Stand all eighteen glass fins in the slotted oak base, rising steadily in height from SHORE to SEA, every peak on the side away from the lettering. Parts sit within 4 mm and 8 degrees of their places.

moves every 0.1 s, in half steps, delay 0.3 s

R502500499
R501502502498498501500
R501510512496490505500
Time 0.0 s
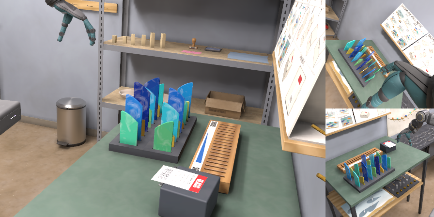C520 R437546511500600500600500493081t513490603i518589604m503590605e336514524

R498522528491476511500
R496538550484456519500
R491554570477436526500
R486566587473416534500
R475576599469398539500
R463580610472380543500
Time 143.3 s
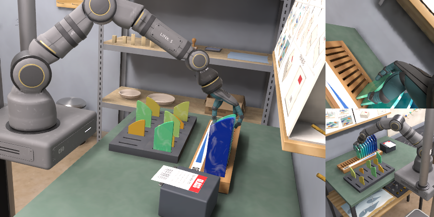C520 R556599499501600499599499487040t513511605i517553604m503573606e457520498

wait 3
Rt499511499m501488498
Rt500504500m500496500
Rt500499500i500501500m500501500
Rt500499500i500502500m500501500
Rt500498500i500503500m500502500
Rt500498500i500503500m500502500
Rt500495500i500508501m500505500
Rt500491500i500520502m500510500
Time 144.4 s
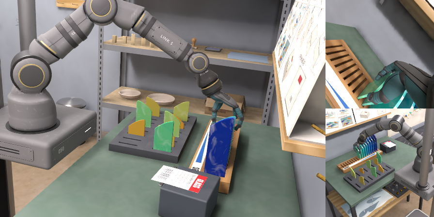C520 R556601499501600499599499487043t513509605i517554604m503575606e458520498

Ri500520502m501507500
Rt500496500i500514500m501502499
Rt500497499i500508499m501500499
R502492499t500496500i500506500m500501500
R503484500m500501500
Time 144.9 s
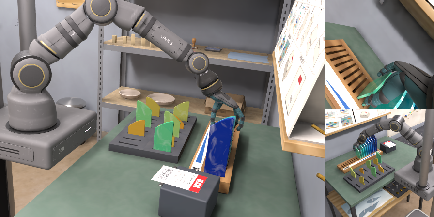C520 R556601499501600499599499487065t513501605i517573606m503584606e458521498

R500470510i500502500m500499500
R494462522500498500500
R477458529498496501500
R458462528497496502500
R433468516492496506500
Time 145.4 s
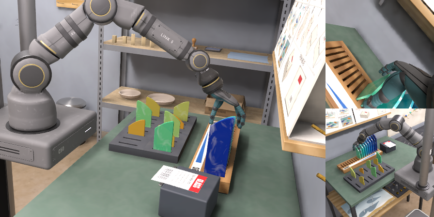C520 R556599500501600499599499487075t513496605i518582606m503584605e457520498

R414476500489498508500
R399488479481498511500
R393500464478500514500
R389508454476500515500
R389510449479500515500
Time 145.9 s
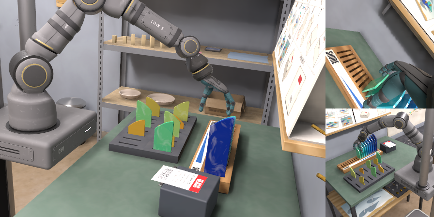C520 R545591505499600495600501490074t513496605i518582605m503583605e448513500

R394510448484502512500
R402510452487502509500
R419510460
R438510468
R460510479
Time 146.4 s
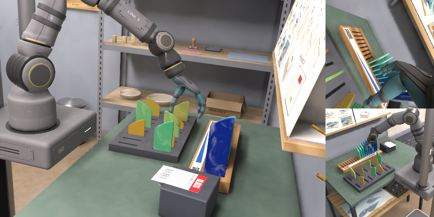C520 R521592495490597480599508490074t513496605i518582605m503583605e432504497

R476508488
hold
R498502497
hold
hold
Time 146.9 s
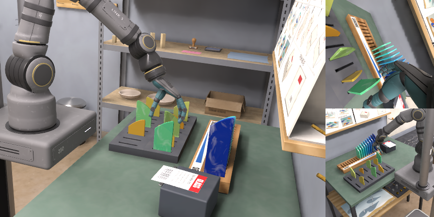C520 R508594488488596477599509489074t513496605i518582605m503583605e424501489

hold
R502508499
R502518499
R500534500
R499546498501502502500
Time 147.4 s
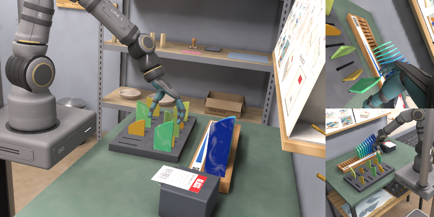C520 R508594488488596476599510489074t513496605i518582605m503583605e424501489

R499548498
R500540497t500502500i500498500m500497500
R502526499500500500500t500504500i500495500m500495500
R502514499m500495500
Rt500503500i500496500m500496500
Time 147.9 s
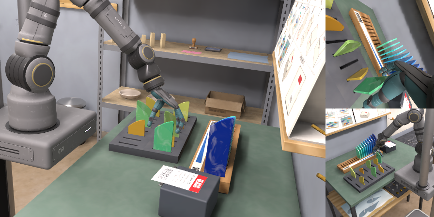C520 R508602488487596477599511488074t513496605i518582605m503583605e428503494

Ri500499500m500499500
Rt500507500i500496500m500498500
Rt500503500i500496500m500495500
Rt500507500i500491500m500490500
Rt500510500i500490500m500489500
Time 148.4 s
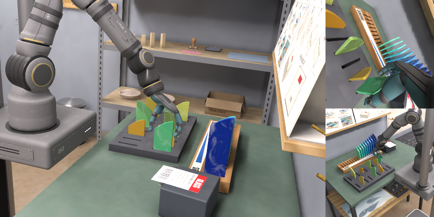C520 R508605488487596477599511488064t513501605i517577605m503577605e430504497

Rt500500499i500501500m500501500
Rt500505500i501500500m500500499
R499500498t500511500i500497500m500497499
Rt500514499i500493499m500495499
Rt500514499i500490499m500491499
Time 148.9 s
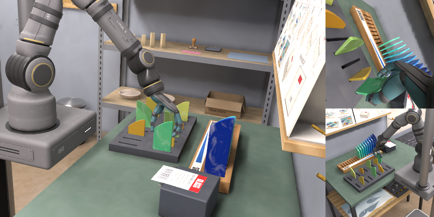C520 R508605488487596477599511488052t513506605i517569606m503573606e430504497

Rt500514498i500492499m500488499
Rt500514498i500494499m501486498
Rt500515498i500496499m501485498
hold
Rt499515498
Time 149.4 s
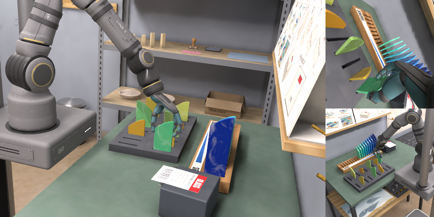C520 R508605488487596477599511488043t513511605i518559605m503574605e430504497

hold
R502496499
R502488499
R500478497
R500470497
R506466498
R516464498
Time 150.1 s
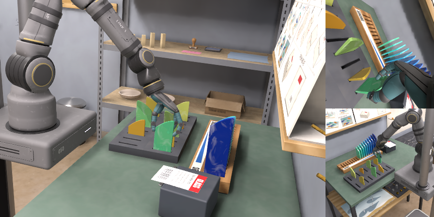C520 R508604488487596477599510488041t513511605i518556604m503574606e430503496

R536468499500498500500
R560476498
R582484505
R593488517499498498500
R592490540
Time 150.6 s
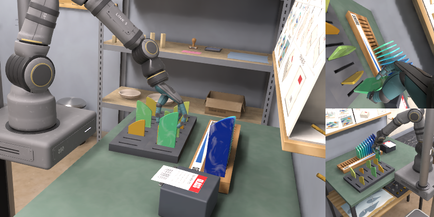C520 R512597488487596477599510489041t513511605i518556604m503574606e428502493

R585490564e555540546
R579490579500500497500
R574492580499500496500
R574494562
R580498536500502497500
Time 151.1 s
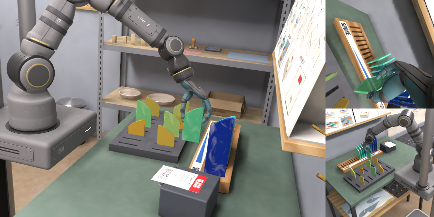C520 R529595494487596476599510489041t513511605i518556604m503574606e440509501

R581502511500504497500
R577504491
R563504482
R546504482500502497500t498515498
R529504486
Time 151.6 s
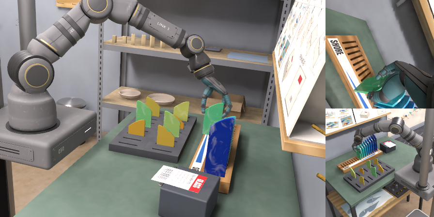C520 R548594507488596475599509487041t513511605i518556604m503574606e453520508

R514504492
R506502495
hold
hold
hold
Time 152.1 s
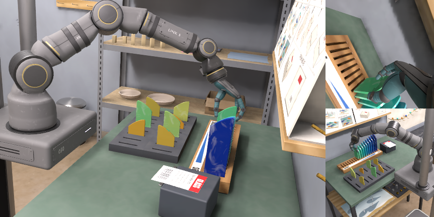C520 R557595505489596476599508486041t513511605i518556604m503574606e460528507

R499500498
R499504498
R500508497501500502500
R500510497501498502500
R500510497
R500510497
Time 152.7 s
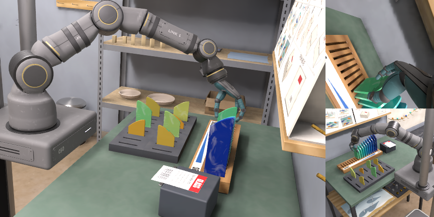C520 R557596505489596476599508486041t513511605i518556604m503574606e461528507

R499512498
R499512498
R499512498
R500512497
R500512497
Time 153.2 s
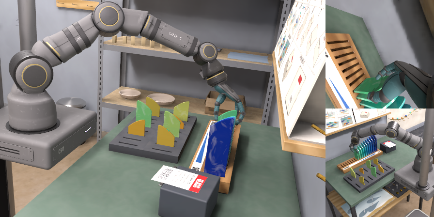C520 R557598505489596476599508487041t513511605i518556604m503574606e461529507

R500510497
R499510498
R499510498
R499508498
hold
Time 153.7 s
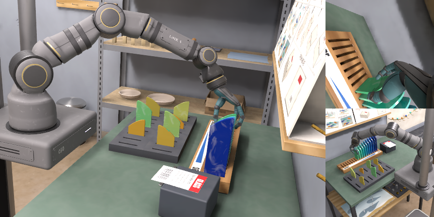C520 R557601505489596476599509487041t513511605i518556604m503574606e462530507

hold
Rt499512498m501488498
Rt500504500m500495500
R499500498t500499500m500501500
Rt500499500i500502500m500501500
Rt500499500i500503500m500502500
R500500497t500498500i500503500m500502500
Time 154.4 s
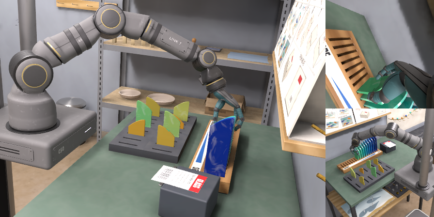C520 R557603505489596476599508487041t512511605i518556604m503574606e462530507

Rt500495500i500507501m500505500
Rt500491500i500518502m500509500
Ri500517502m500506500
Ri500512500m500501499
Rt500496499i500507499m500500499
R500492497t500495500i500506500m500501500
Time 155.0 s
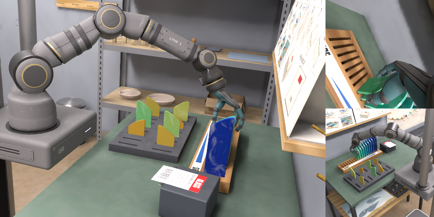C520 R557603505489596476599508487052t512506605i518562604m503579606e462531507

R504482499500496500500t500496500i500505500m501500500
R505470504500488500500m500499500
R503464510500478500500m500499500
R500458517500464500500
R496456522500454500500
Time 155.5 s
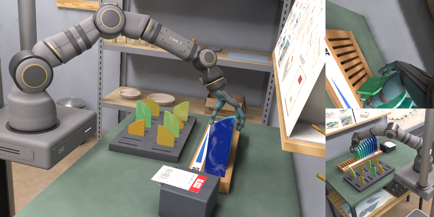C520 R557603505489596476599508487073t512497605i518581606m503584605e462530507

R492454523500448500500
R485454523503446500500
R475458520503444500500
R466462517503444500500
R457464516504444499500
